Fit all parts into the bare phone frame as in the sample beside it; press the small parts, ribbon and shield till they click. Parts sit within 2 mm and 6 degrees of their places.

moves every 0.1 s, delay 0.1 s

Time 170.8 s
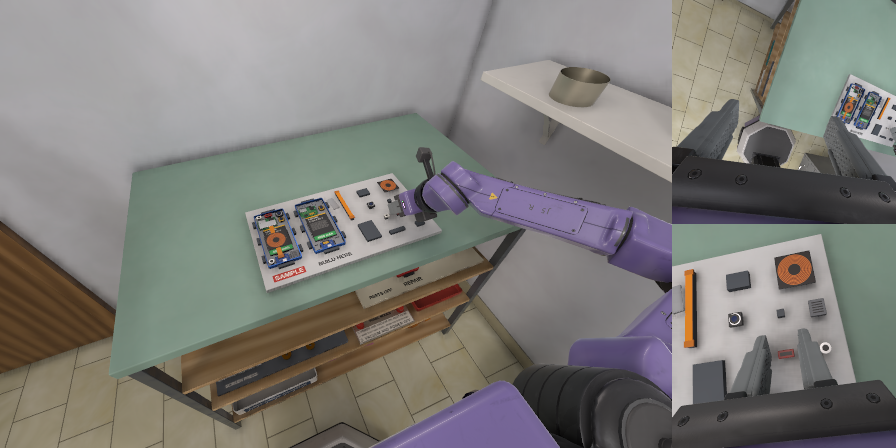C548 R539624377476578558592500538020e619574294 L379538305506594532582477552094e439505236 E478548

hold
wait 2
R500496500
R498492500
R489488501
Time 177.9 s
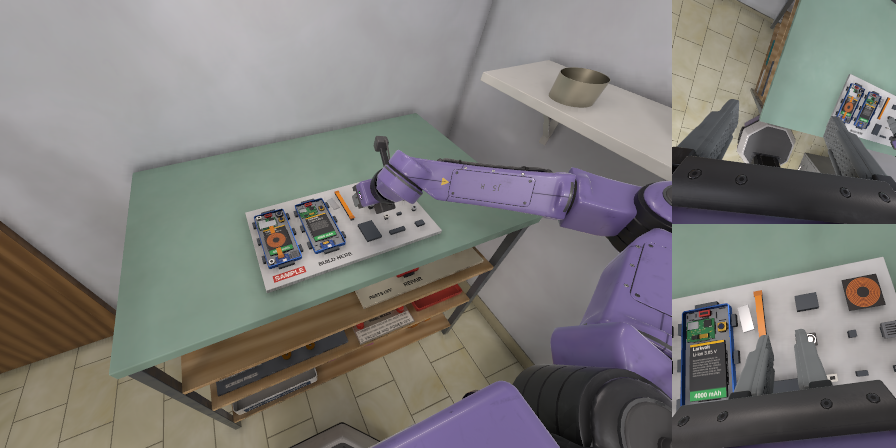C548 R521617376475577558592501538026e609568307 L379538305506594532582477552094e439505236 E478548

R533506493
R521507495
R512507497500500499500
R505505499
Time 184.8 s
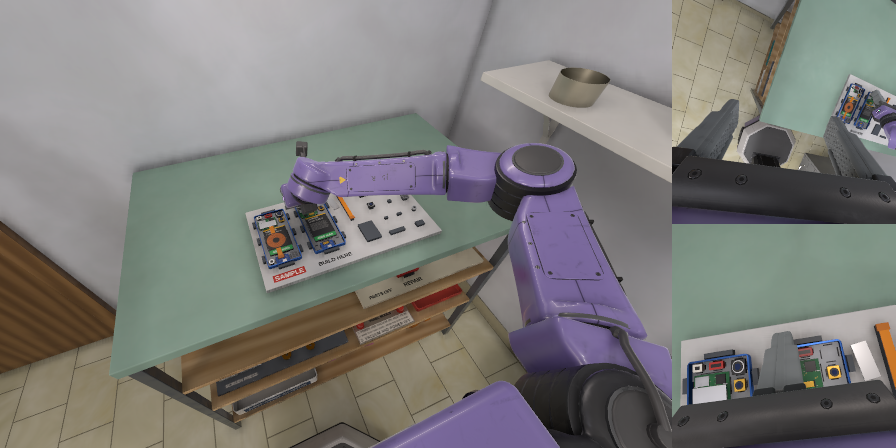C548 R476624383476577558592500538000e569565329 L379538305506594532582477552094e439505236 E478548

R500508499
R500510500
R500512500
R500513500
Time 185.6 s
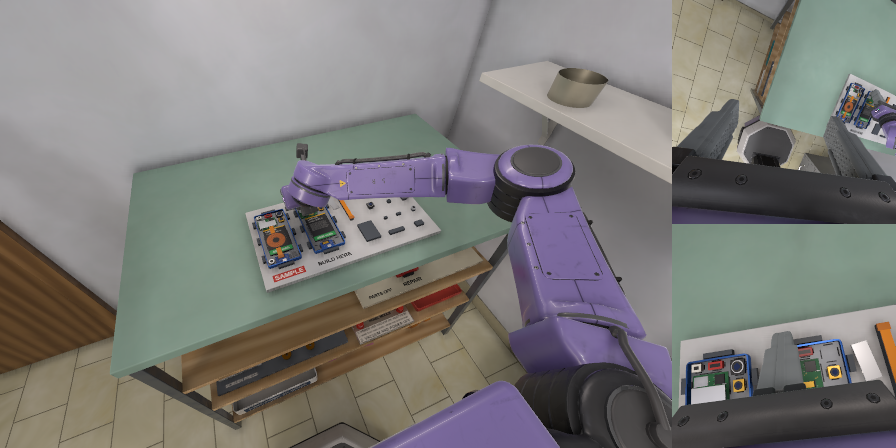C548 R476625384475576560592500538000e569565330 L379538305506594533582477552094e439505236 E478548

R510489500
R521483500499501500500
R537484500
R549487500500502500531
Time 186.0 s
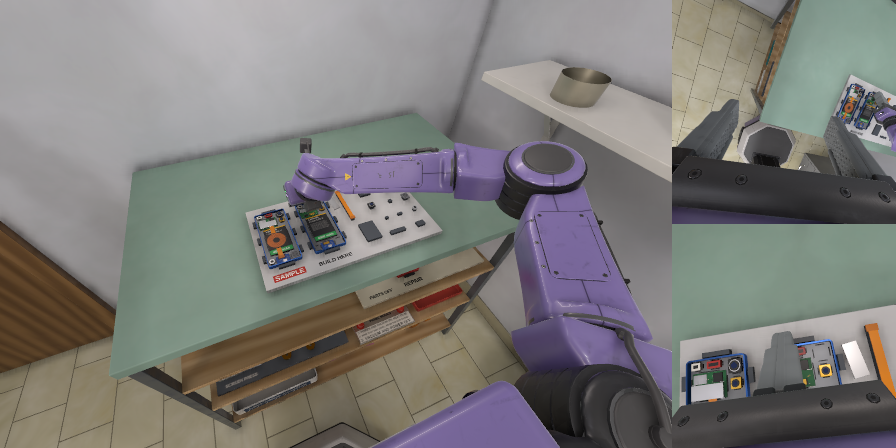C548 R481620383476578558593500538000e576563327 L379538305506594532582477552094e439505235 E478548

R557493501500502500500e549503481
R559496502500502500500e550507477
R559499501
R556500501500502500500
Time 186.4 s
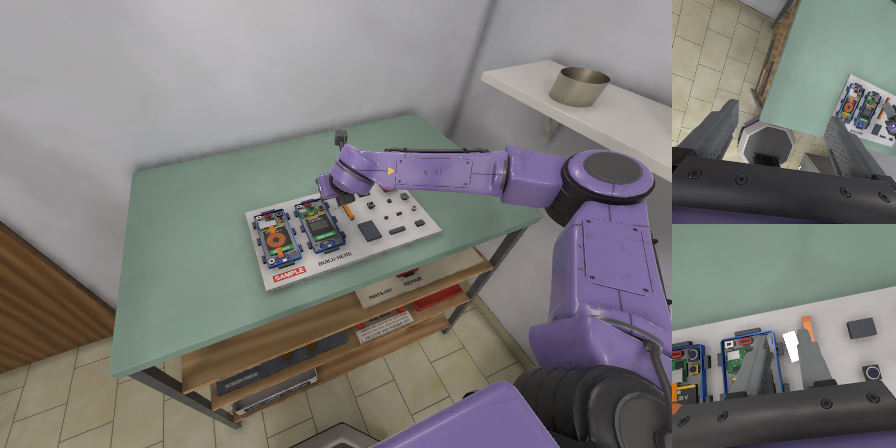C548 R500617383477577559593500536031e590564321 L379538305506594532582477552094e439505235 E478548

R547503501
R538506501500502500500
R525508501
R514507500
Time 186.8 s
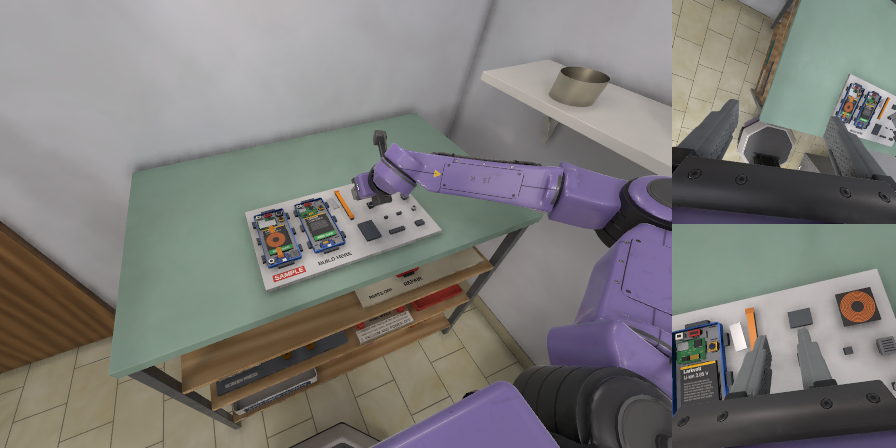C548 R519619384478577560594501534031e605567311 L379538305506594532582477552094e439505236 E478548

R506505500
hold
hold
hold
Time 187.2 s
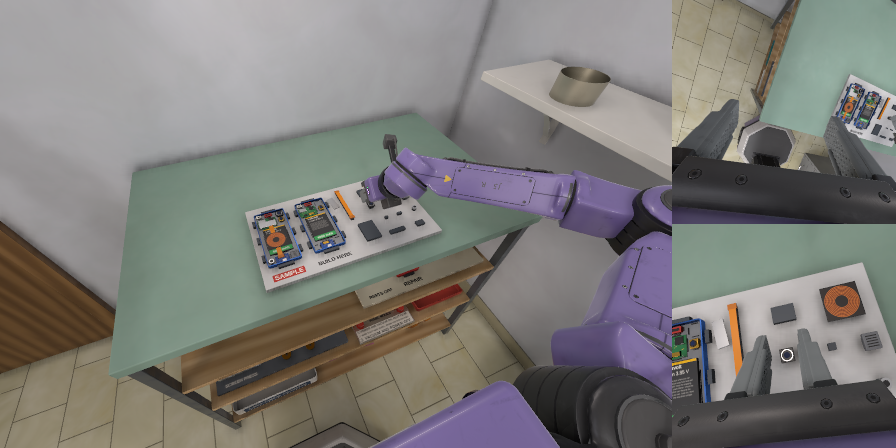C548 R522620384478577560594501533031e606568310 L379538305506594532582477552094e439505235 E478548

R499504499500498499500
R499508499500495499500
R500509499
R501507500
R500504500
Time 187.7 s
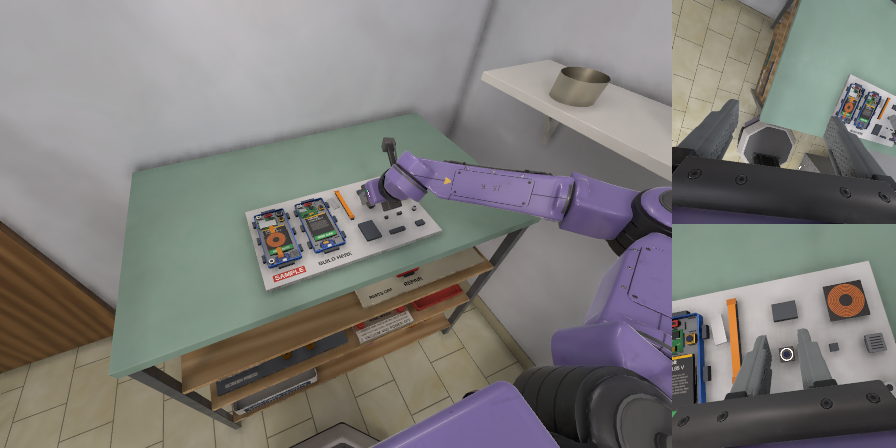C548 R522623384476577559593500537031e607569309 L379538305506594532582477552094e439505235 E478548

hold
hold
R500500500
R500500500500500500483
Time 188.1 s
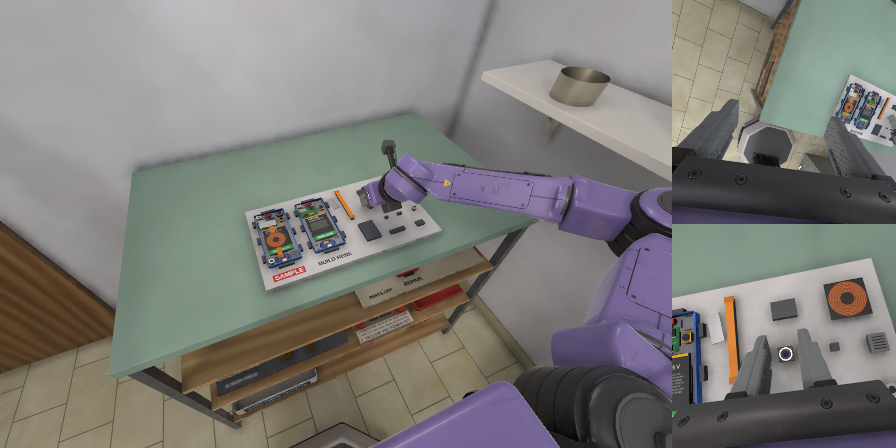C548 R522623384476577559593500538031e607569310 L379538305506594532582477552094e439505235 E478548

hold
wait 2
R500498500
R500494500
R494489500
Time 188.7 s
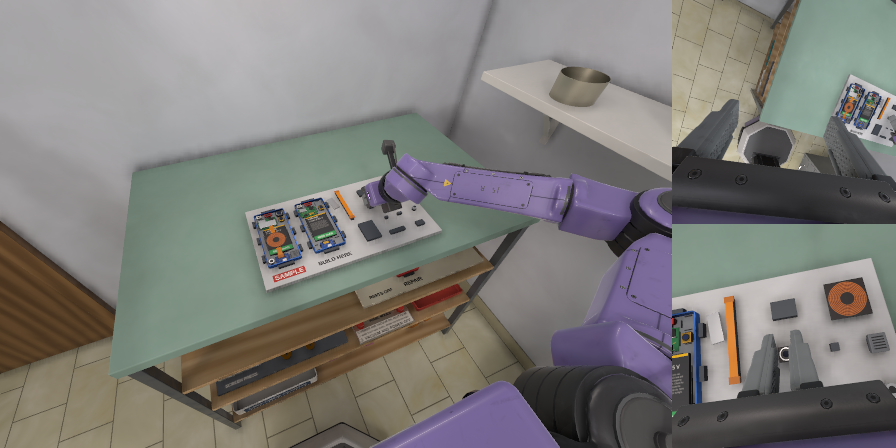C548 R522623384476577559593500538016e607568309 L379538305506594532582477552094e439505235 E478548

R485487501
R470488502
R457492504
R448495504
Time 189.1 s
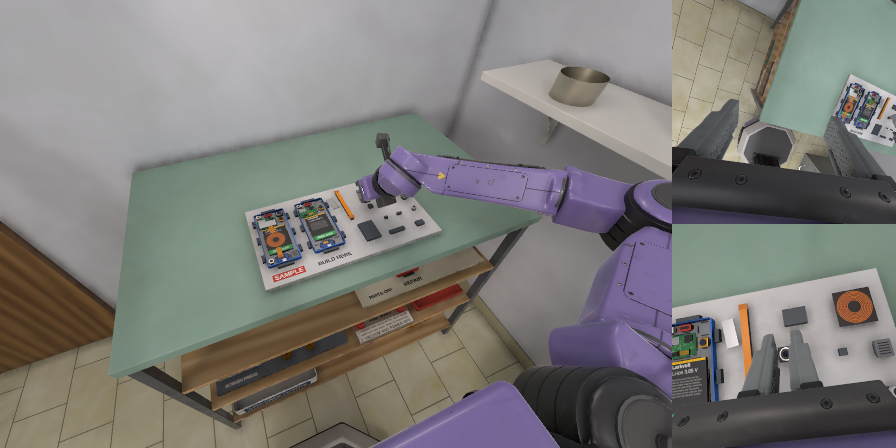C548 R514619384476577559593500537016e599565315 L379538305506594532582477552094e439505236 E478548

R445499504
R450502503
R458505503e463502518
R470507502
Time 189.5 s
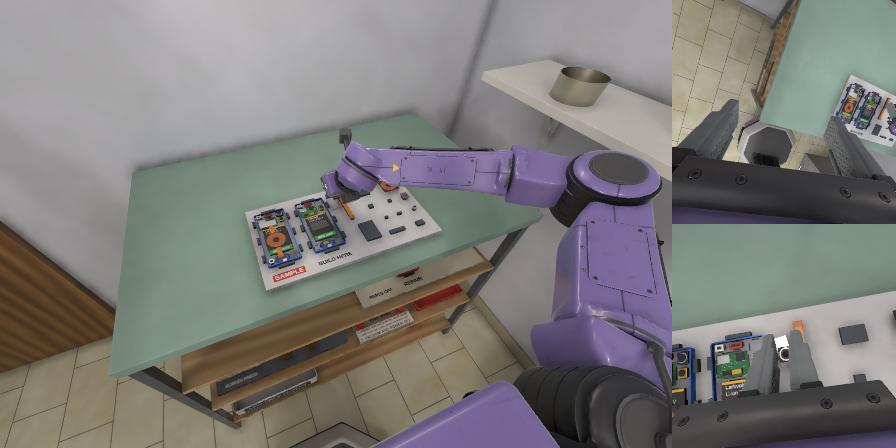C548 R495619386477578559593500537016e584563324 L379538305506594532582477552094e439505235 E478548

R482508501
R491506500
R497503500
hold
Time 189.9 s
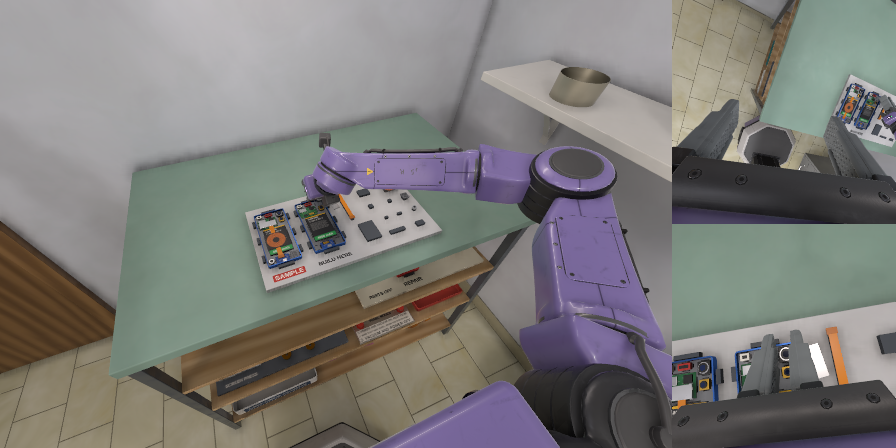C548 R488621386477578559593500537016e579564326 L379538305506594532582477552094e439505235 E478548

R500500500500500501500
hold
hold
R500503500
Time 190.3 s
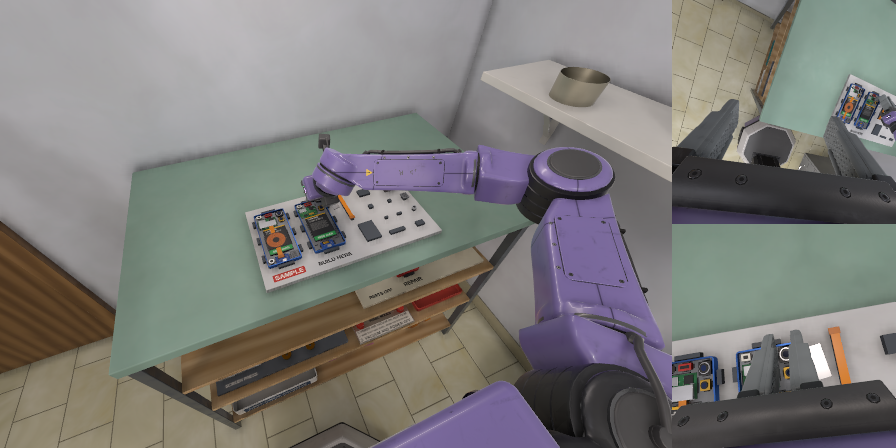C548 R488622386476577559593500537016e579565326 L379538305506594532582477552094e439505235 E478548

R500505500
R500506500
R500504500
R500503500
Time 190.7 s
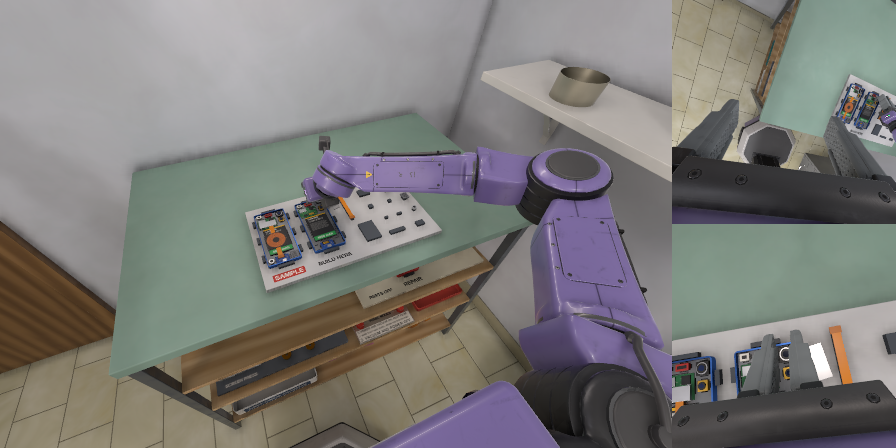C548 R488623386476577559593501537016e579565326 L379538305506594532582477552094e439505235 E478548

hold
hold
R500500499500500500505
hold
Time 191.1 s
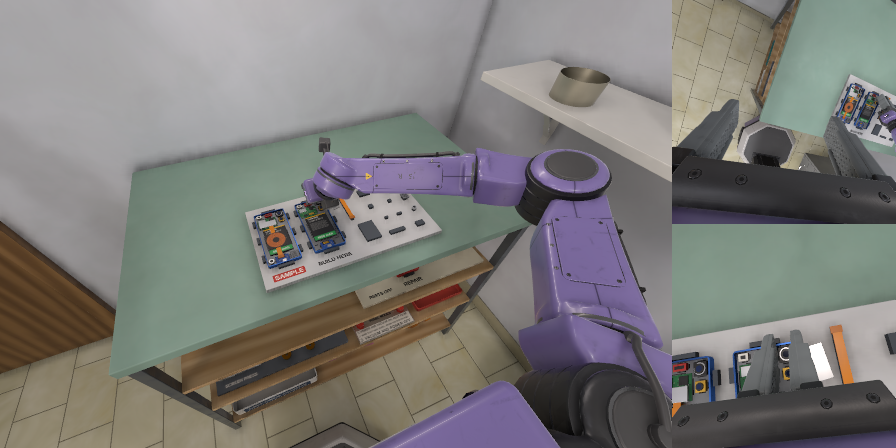C548 R488624387476577559593501537016e579566326 L379538305506594532582477552094e439505235 E478548

R500500500
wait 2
R500498500
R500497500
R500497500
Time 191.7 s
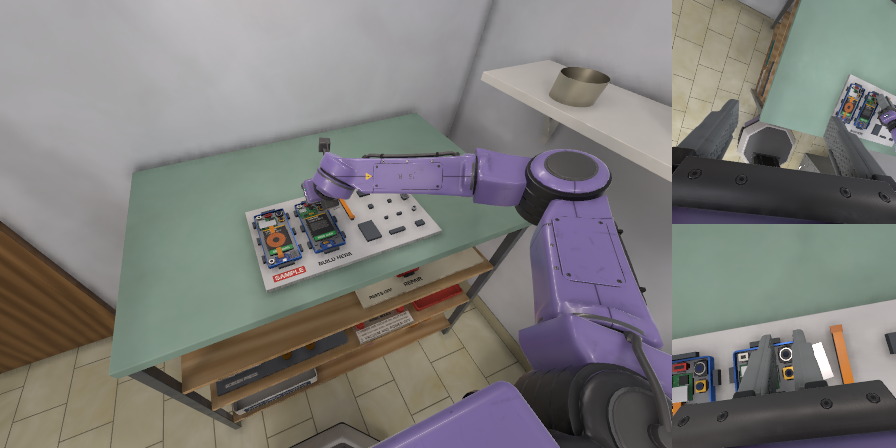C548 R488624386476577559593500537021e579566326 L379538305506594532582477552094e439505235 E478548

hold
hold
R500499500500500500479
hold
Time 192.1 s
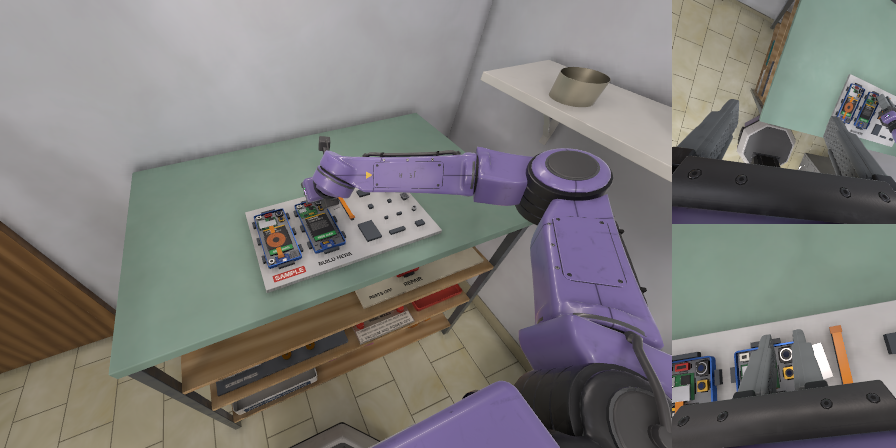C548 R488623386476577559593501537021e579565326 L379538305506594532582477552094e439505235 E478548

hold
R500500500
R500501500
R500503500
R500505500
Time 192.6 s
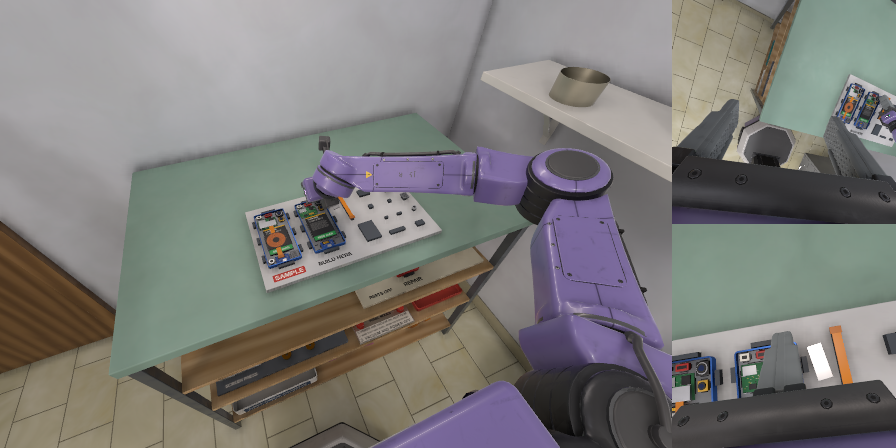C548 R488623386476577559593501537000e579565326 L379538305506594532582477552094e439505235 E478548

R500506500
R500507500
R500509500
R500511500
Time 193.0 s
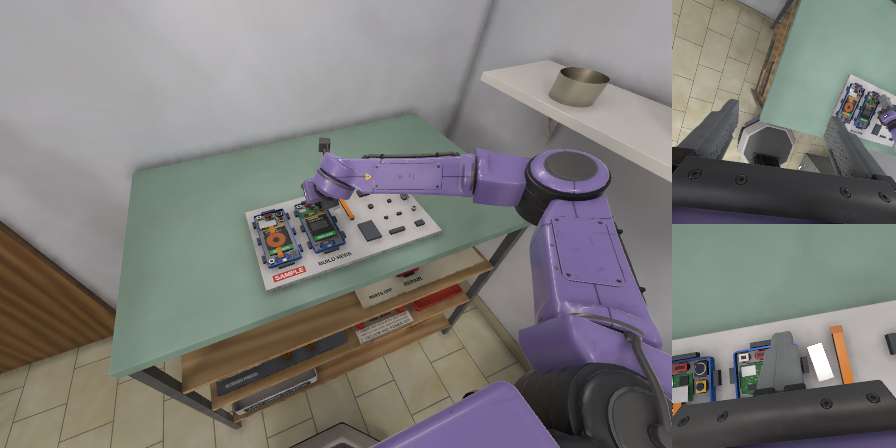C548 R488624387476577559593501538000e579566327 L379538305506594532582477552094e439505236 E478548

R500513500499500499500
R500513500
hold
hold
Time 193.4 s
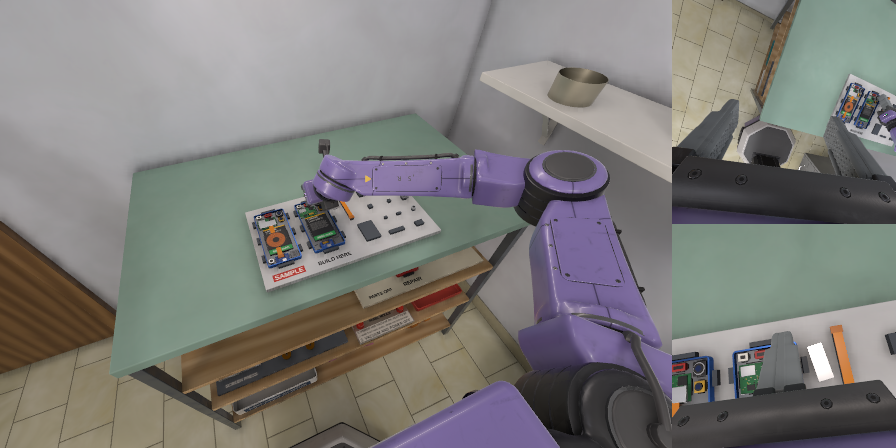C548 R488624387476576560593500538000e578566327 L379538305506594533582477552094e439505236 E478548

hold
R500504500
R502496500
R510490501
R522485502
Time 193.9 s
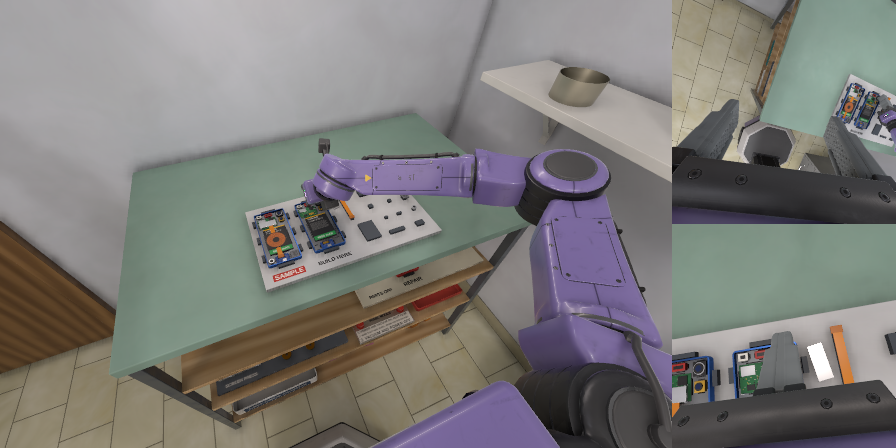C548 R488623386476577559593500538000e580565326 L379538305506594532582477552094e439505235 E478548

R537485503
R549489504499500500532
R556493506
R559496507
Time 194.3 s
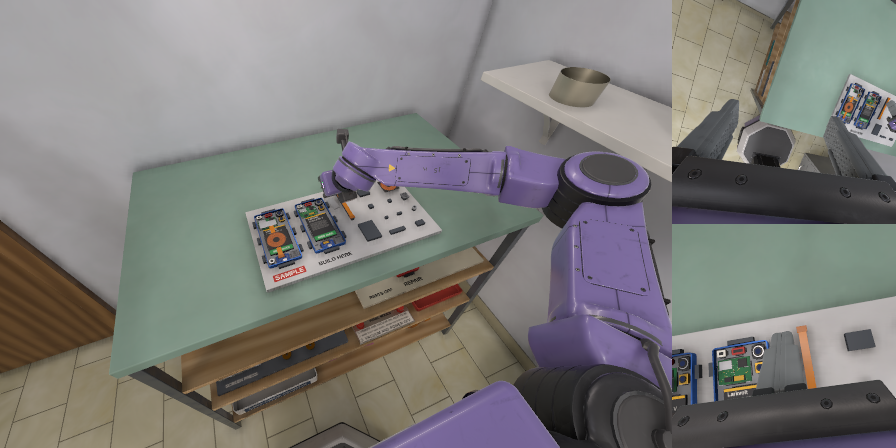C548 R503618388476577559593500538028e594565319 L379538305506594532582477552094e439505236 E478548

R559497507499500499500
R559498506
R557500506
R554502506499500500500
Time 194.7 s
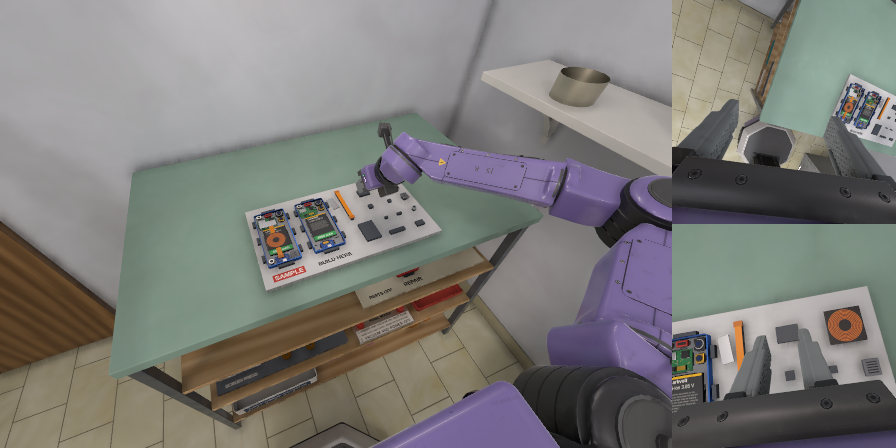C548 R525617390477578558593500538032e608568308 L379538305506594532582477552094e439505236 E478548

R547504505
R538505504
R525506503499500499500
R514507502
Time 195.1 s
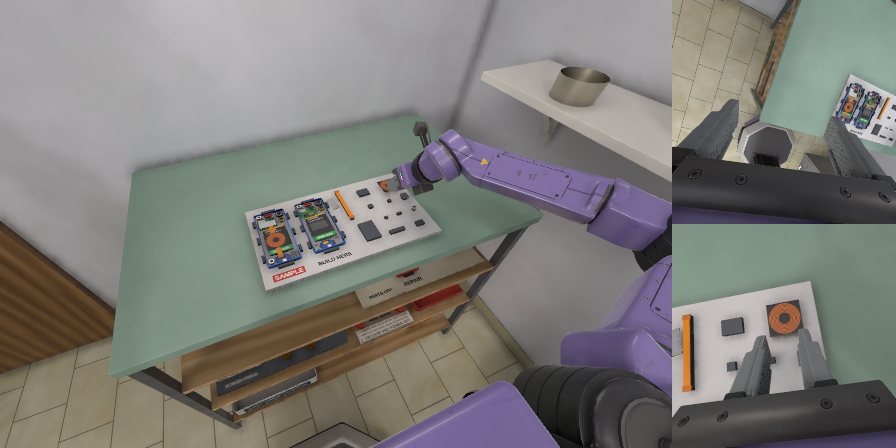C548 R542619392476579557593501538032e614571301 L379538305506594532582477552094e439505235 E478548

R506505501
hold
hold
hold
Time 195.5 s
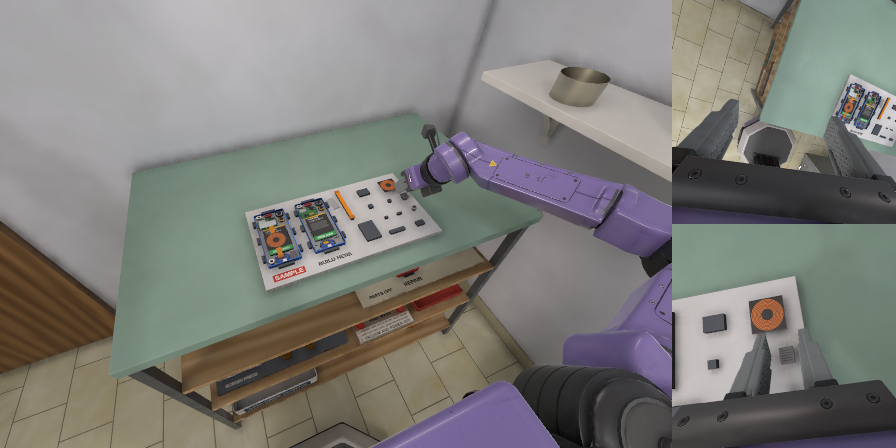C548 R545620392477579556593500538032e615571300 L379538305506594532582477552094e439505235 E478548

R500504499
R500508499
R500509499
R500507500
hold
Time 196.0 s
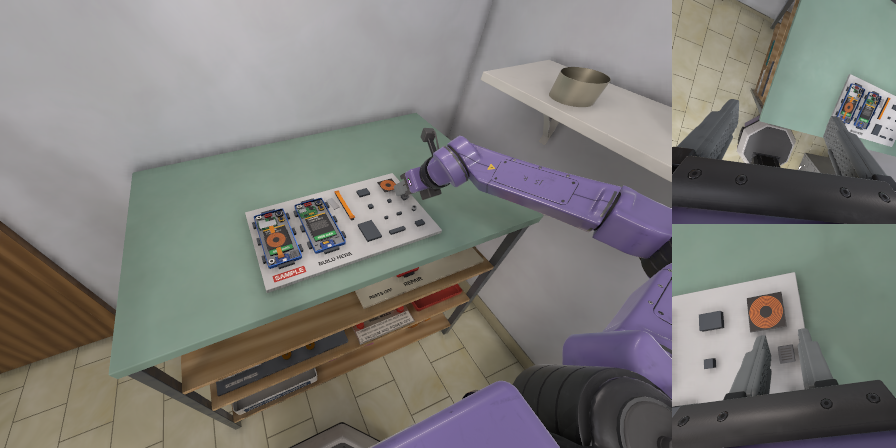C548 R545623392477579557593500538032e615571300 L379538305506594532582477552094e439505235 E478548

R500502500
hold
R500501500500500500484
hold
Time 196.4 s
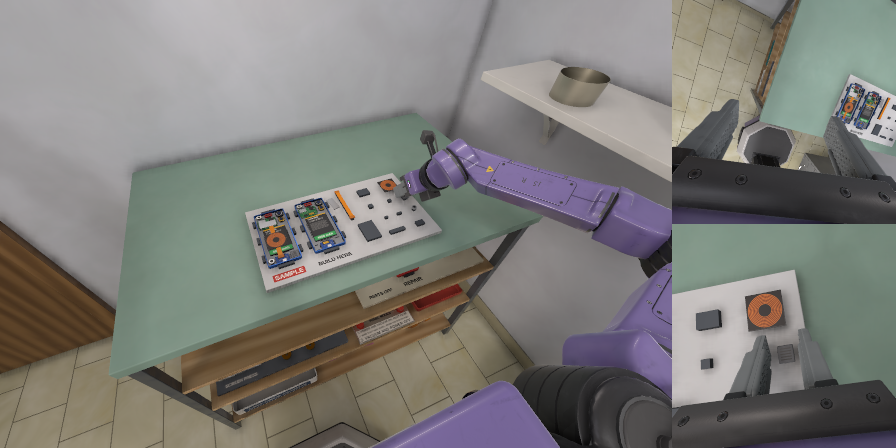C548 R545624392477579557593500538030e615571300 L379538305506594532582477552094e439505235 E478548

hold
R500500500500500500497
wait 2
R500499500
R500496500
R498491498
R492488493
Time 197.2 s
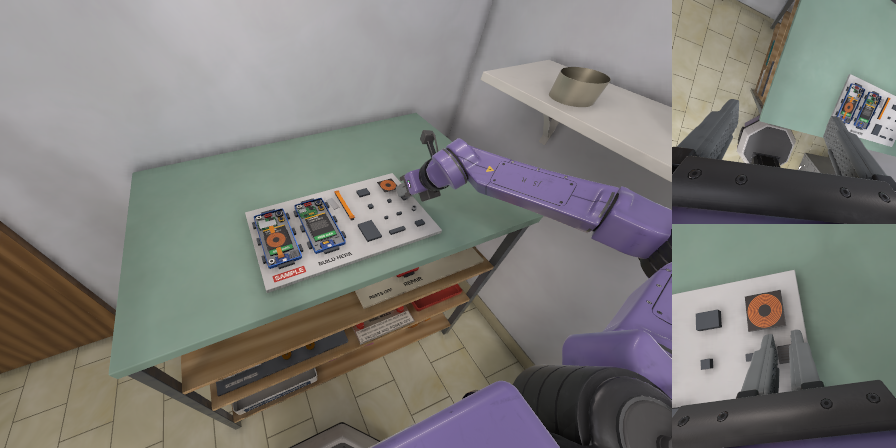C548 R545623392477579557593500538017e615571300 L379538305506594532582477552094e439505235 E478548

R483487486
R471488476
R462491468
R456495464
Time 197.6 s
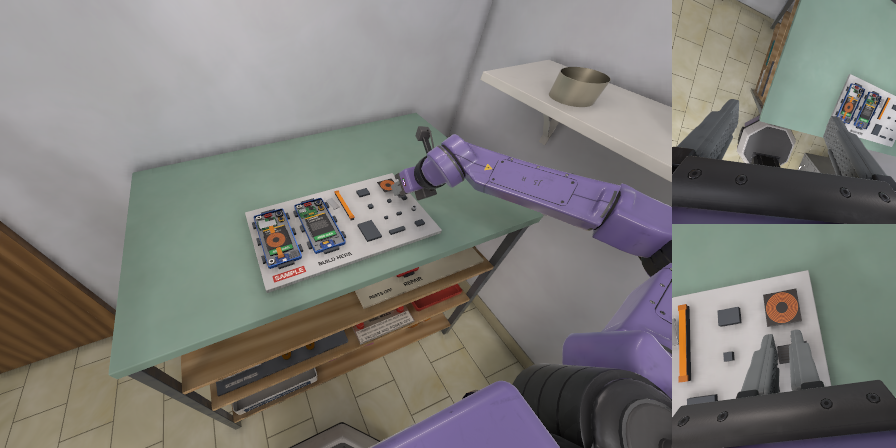C548 R539619388477579557593500538017e614570301 L379538305506594532582477552094e439505235 E478548

R454497462
R454499462e485496518
R455501461e481494520
R456503463e478493522
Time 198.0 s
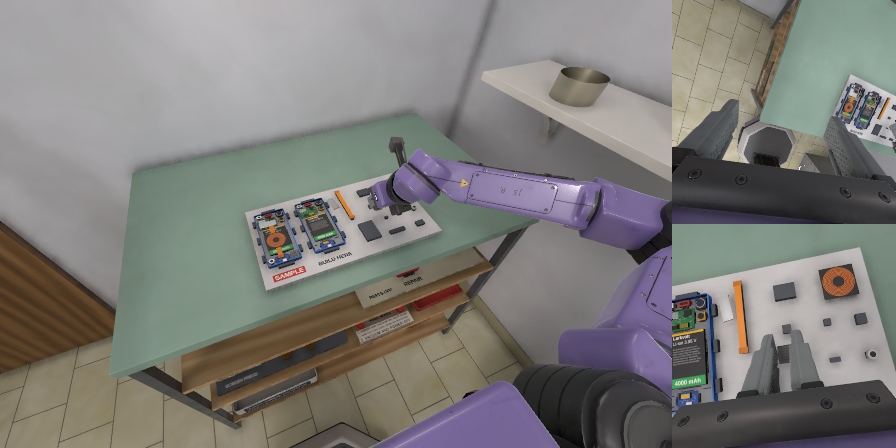C548 R520617372477579557593500538017e608568308 L379538305506594532582477552094e439505236 E478548

R458504465
R464506470
R471507476
R481508483
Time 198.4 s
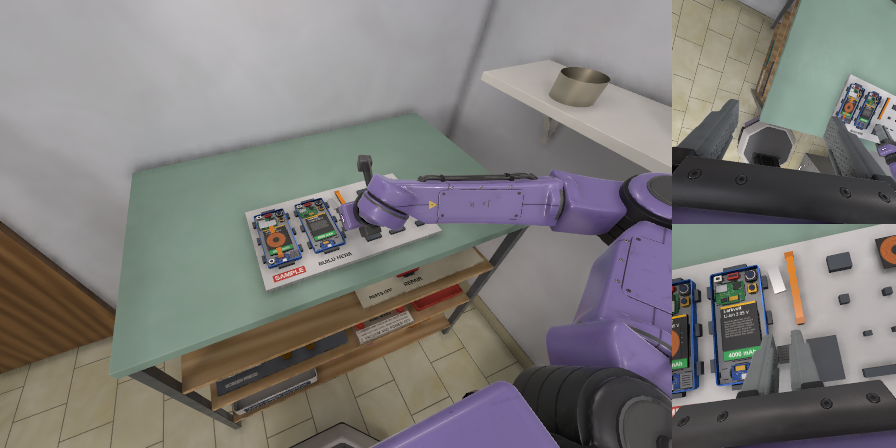C548 R506619360477579557593500538017e601565314 L379538305506594532582477552094e439505236 E478548

R489508490
hold
hold
R500500500
